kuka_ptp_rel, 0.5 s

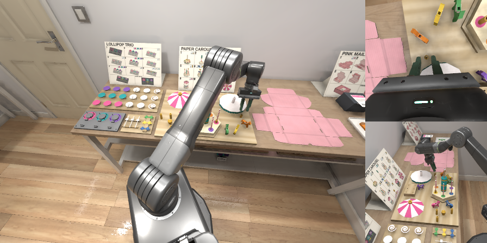R joints 58 66 41 -9 90 -27, 310 -597 87, -29 18 -94, 50 87 1, 27. Torso joints 428. Camera -98 -33 685, 59 -24 -77, -38 -92 0

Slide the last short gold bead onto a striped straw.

PTP_REL {A1 0.06, A2 0.70, A3 0.40, A4 -0.02, A5 -1.10, A6 0.12}
